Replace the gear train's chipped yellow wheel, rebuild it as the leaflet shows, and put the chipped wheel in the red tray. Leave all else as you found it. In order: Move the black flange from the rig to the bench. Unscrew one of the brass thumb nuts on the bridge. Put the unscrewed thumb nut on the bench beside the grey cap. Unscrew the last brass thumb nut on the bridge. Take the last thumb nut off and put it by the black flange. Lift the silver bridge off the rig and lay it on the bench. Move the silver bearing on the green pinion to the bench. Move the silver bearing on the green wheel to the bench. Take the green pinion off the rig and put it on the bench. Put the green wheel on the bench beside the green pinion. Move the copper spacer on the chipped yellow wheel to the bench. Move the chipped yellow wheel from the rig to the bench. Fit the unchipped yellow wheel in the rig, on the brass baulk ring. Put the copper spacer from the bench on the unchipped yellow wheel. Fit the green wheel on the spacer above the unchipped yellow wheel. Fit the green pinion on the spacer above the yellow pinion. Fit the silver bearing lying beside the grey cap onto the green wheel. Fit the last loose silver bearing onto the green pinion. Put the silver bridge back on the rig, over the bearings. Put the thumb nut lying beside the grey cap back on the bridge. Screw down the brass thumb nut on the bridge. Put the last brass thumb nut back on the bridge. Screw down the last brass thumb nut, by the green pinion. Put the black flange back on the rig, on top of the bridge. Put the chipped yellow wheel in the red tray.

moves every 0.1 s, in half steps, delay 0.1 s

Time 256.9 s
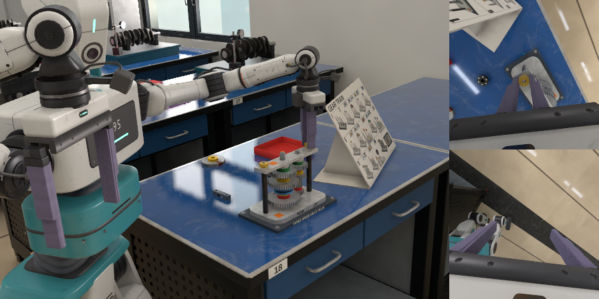C520 R448586420500600500466500406128e377545414 L556639629500600500510500401024e486592647

L498500498500618502500
L498500498500620500500
L498500498500620500500
L498500498500618502500
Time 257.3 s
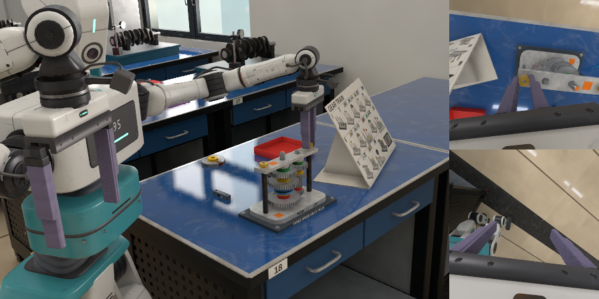C520 R448586420500600500466500406128e377545414 L556639629500600500437500422024e486592647

L499500496500618502500
L499500496500620500500
L499500496500620500500
L498500498500620500500
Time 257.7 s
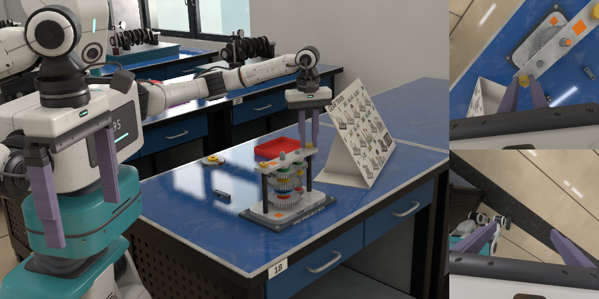C520 R448586420500600500466500406128e377545414 L556639629500600500401500512024e486592647

L499500496500620502500
L499500496500618502500
L499500496500618502500
L498500498500620502500
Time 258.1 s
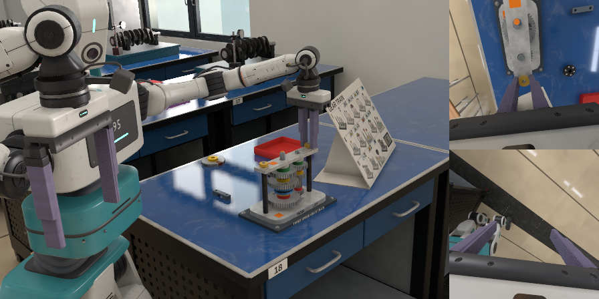C520 R448586420500600500466500406128e377545414 L556639629500600500447500585024e486592647

L498500498500612502512
L498500498500566500500
L498500498500512500500e500494502
L498500498500454502500
